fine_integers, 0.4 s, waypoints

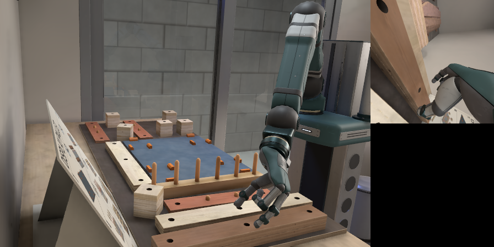R 639 388 79, 67 -14 -73, 21 98 0, 47, tips 15 4 124, 15 89 125, 6 44 74. Base. Camera 1086 871 414, -49 -84 -24, -87 49 5
63933,38812,7890,2560,23731,-983,4696,1510,449,12418,1547,8930,12509,614,4362,7432,0,0,0

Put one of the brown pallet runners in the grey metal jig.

63794,38757,4546,2432,23701,-1027,4703,1519,423,12416,1550,8948,12508,616,4341,7468,0,0,0
